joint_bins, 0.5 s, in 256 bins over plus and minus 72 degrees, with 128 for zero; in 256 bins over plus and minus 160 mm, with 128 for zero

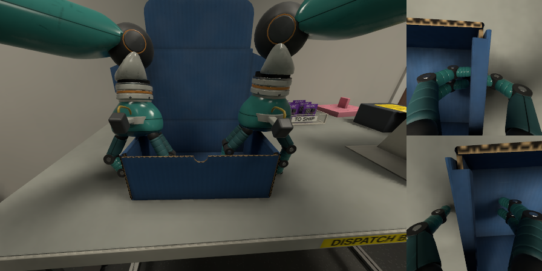R joints 92 47 -89 95 91 -71 -24, 467 -105 868, 0 3 -100, -2 100 3, 87, tips 0 -53 146, 12 52 147, -12 52 147. L joints 86 44 -82 86 99 -84 -31, 440 119 859, -25 -1 -97, -2 100 0, 8, tips 0 12 126, 12 -10 129, -12 -15 128. Torso joints 478. Base. Head 0 25. Camera 198 0 1064, 91 0 -42, 0 -100 0

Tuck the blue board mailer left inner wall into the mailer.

128 128 128 128 128 128 128 180 128 128 128 128 128 128 128 128 128 127 127 128 127 127 129 128 0 128 128 128 128 128 128 128 128 128 128 128 128 128 128 128
